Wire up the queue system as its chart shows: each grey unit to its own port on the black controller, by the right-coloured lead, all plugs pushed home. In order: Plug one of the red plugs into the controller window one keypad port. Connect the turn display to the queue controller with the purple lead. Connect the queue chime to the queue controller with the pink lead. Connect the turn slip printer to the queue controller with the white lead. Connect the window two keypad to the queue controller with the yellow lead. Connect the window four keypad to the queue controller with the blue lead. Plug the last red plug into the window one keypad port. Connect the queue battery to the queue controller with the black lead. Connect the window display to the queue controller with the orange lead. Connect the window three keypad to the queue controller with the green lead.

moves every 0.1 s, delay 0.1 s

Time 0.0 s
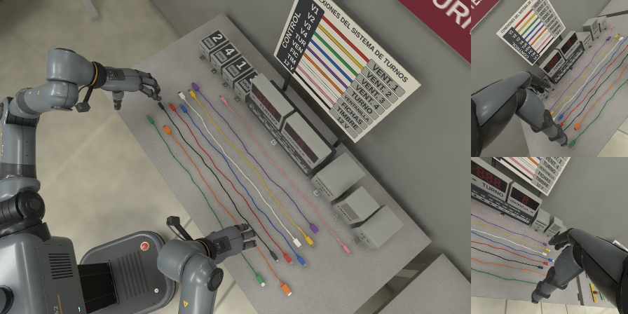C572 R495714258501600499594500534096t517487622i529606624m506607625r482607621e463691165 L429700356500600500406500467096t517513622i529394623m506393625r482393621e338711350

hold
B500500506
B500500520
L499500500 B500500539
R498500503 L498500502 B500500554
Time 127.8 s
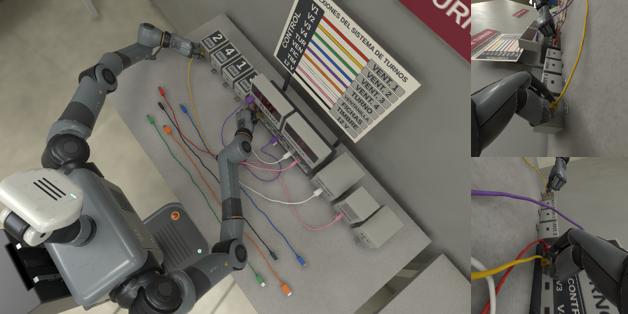C572 R519780378557569544464473589000t514535623i525558624m506545563r486543557e496749249 L460780457562569538427533560000t514464622i525442624m506455563r486457556e392717381

R509505503500501500500 L505509506e516509494
R510505504t506525490 L510504508501498500500e516506495
R510506505499502500500 L513503507503499501500e509511493
R510506506498502499500 L513504507503499501500e504510495
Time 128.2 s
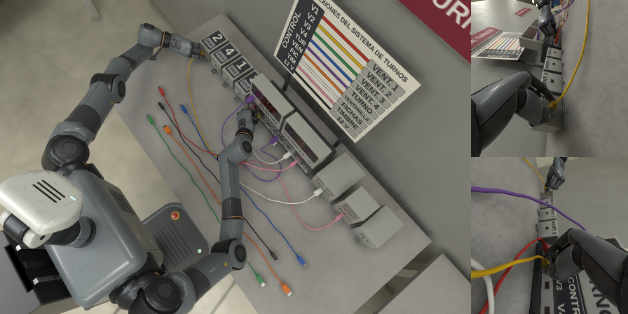C572 R519780379557569545464472589000t514536623i525558624m506545563r486543557e496749250 L460780458562569537426535558000t514463621i525441624m506455563r486457556e398722378

R511506506 L513505508e506492502
L512504507e506488506
R512505505500500501500 L510504506500499500500
R512504505500499500500
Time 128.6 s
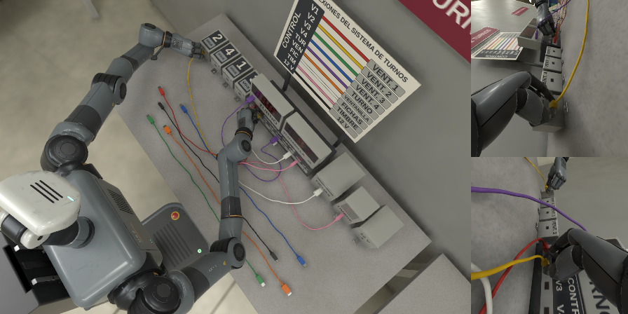C572 R519780379558569543465473590000t515535623i525558624m506545563r486543557e495749251 L461780458561569539426533559000t514464622i525441624m506455563r486457556e399721378

R511504505
hold
L510503506
hold
L507505508500498500500e501496501
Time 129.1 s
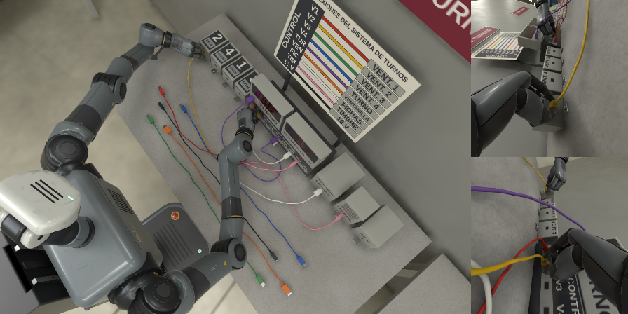C572 R519780379557569544464473589000t515535623i525558624m506545563r486543557e496748250 L461780458561569538426533559000t514463622i525441624m506455563r486457556e399721379

L502507508500496501500e494476509
L506503502501496500500e487460514
L510500500t505483494e487471508
R511504505 L510500501500498500500e492488504
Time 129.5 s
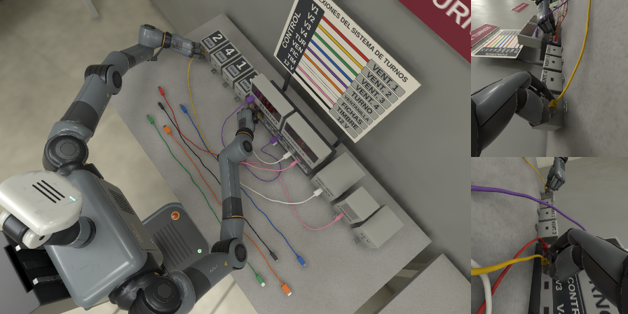C572 R520780379557569544464472589000t515535623i525558624m506545563r486543557e496748250 L461781458560569541424533556000t514463621i525440624m506455563r486457556e396711382

R511504505 L510501503
L510502505t506479492i499519492
L510502506
L510502506
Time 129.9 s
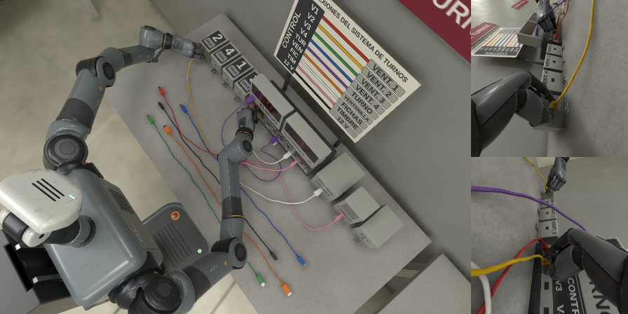C572 R519780379557569544464473589000t515535623i525558624m506545563r486543557e496748250 L461780458559569542423533555000t514465622i524442624m506455563r486457556e394708383

Lt506477491e500510499
L508503504t505478492
hold
hold
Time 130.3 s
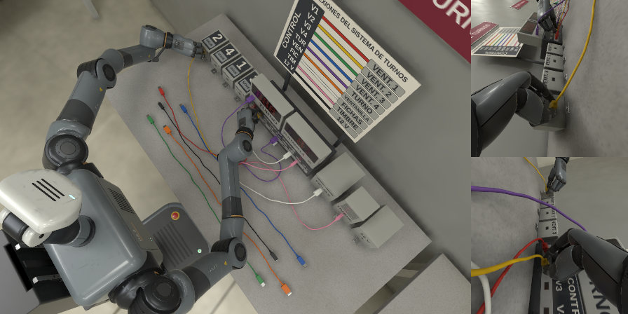C572 R519780379557569544464473589000t515535623i525558624m506545563r486543557e496748250 L462780458559569542423533555000t514465622i525442624m506455563r486457556e394710383

hold
Le499508498
L508503504e496512497
Le496514497
L508503504e497514496
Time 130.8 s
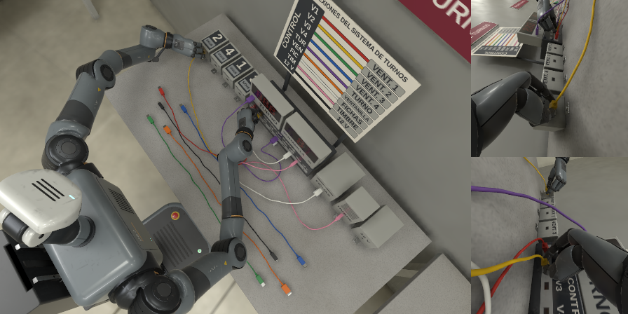C572 R519780379557569544464473589000t515535623i525558624m506545563r486543557e496748250 L462780458559569542423533555000t514465622i525442624m506455563r486457556e392712382

Le499515496
L508503504500500499500e501515495
Le503515495
Le504515494
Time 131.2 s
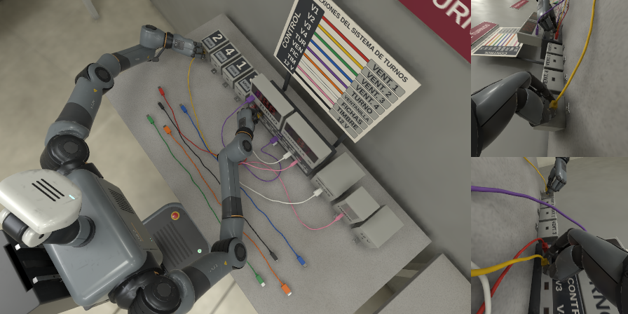C572 R519780379557569544464473589000t515535623i525558624m506545563r486543557e496748250 L462780458559569542423533555000t514465622i525442624m506455563r486457556e389717381

Lt505479492i498521490e506515494
L509503504e509515493
L509502504e509514494
Le510513494
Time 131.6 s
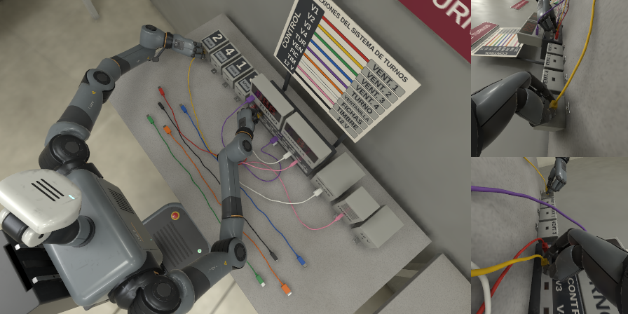C572 R519780379557569544464473589000t515535623i525558624m506545563r486543557e496748250 L462780458559569542423533555000t514465622i524442624m506455563r486457556e389722379

R509503504t502514495i499488495 L507503503t503488497i499511496
R505502502t500501500i500499500 L503502502t500499500i500501500
R501501501t500499500i500501500 L502500501t500501500i500499500
R500500500t500499500i500501500 L501500500t500501500i500498500
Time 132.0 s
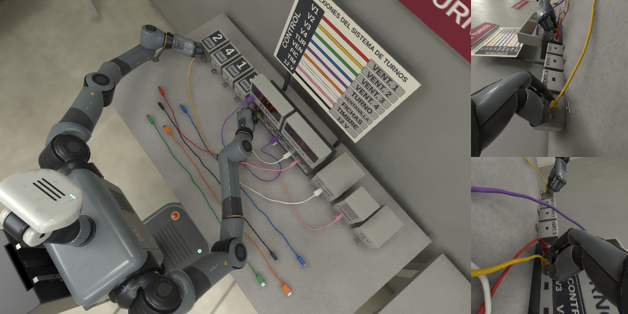C572 R519780379557569544464473589001t515534623i525559624m506545563r486543557e496749250 L462780458559569542423533555001t514466623i525442624m506455563r486457556e388724379

R499497499t500498500i500502500 L498497498t500501500i500498500
R498491498t500498500i500502500 L497492497t500501499i500497500
R495485496t501491500i501508500m500499504r500499503 L495487497t502508500i501491501m500501504r500502503
R492481493t502490500i501511500m500500506r500499505 L494484496t503510500i501491501m500500506r500503506e480491500
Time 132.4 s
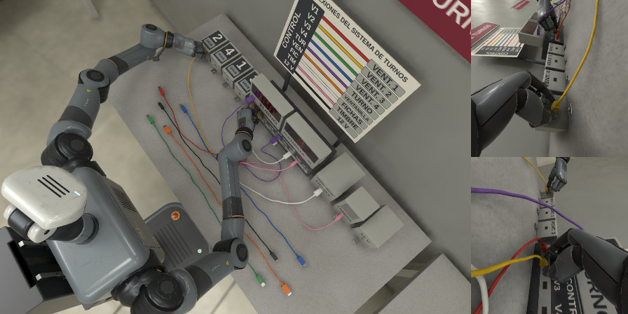C572 R519778379558569543465473590005t514532624i525562625m506545563r486543557e497749249 L462778458559569542423533555005t513469623i525440624m506455563r486457556e384721380

R487482484500501500500i501507500m500500506r500499505 L490485492500498500500t503508501m500500506r500502507e469488499
R478487469500504500500m500500506r500499505 L484487484500495500500i500496500m500500506r500502506
R480492455499509500500m500500505r500499505 L480489474500492500500m500501505r500500505
R494496447499515500500m500499505r500499504 L479492465500490500500m500501504
